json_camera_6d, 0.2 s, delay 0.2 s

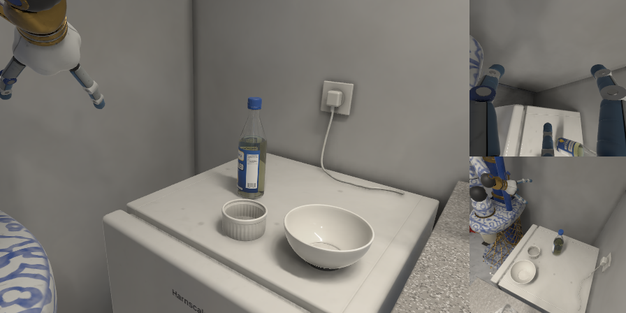R -306 -139 591, -35 21 91, 80 -44 41, 142, tips 0 -82 147, 71 41 147, -71 41 147. Camera 1226, 3 -94 -34
{"arm": {"position": [-0.306, -0.139, 0.591], "rotation": [-0.486, -0.874, 0.017, 0.799, -0.437, 0.413], "gripper": 0.142, "thumb": [0.000, -0.082, 0.147], "index": [0.071, 0.041, 0.147], "middle": [-0.071, 0.041, 0.147]}}

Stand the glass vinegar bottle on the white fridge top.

{"arm": {"position": [-0.298, -0.130, 0.593], "rotation": [-0.463, -0.883, 0.072, 0.821, -0.397, 0.411], "gripper": 0.142, "thumb": [0.000, -0.082, 0.147], "index": [0.071, 0.041, 0.147], "middle": [-0.071, 0.041, 0.147]}}
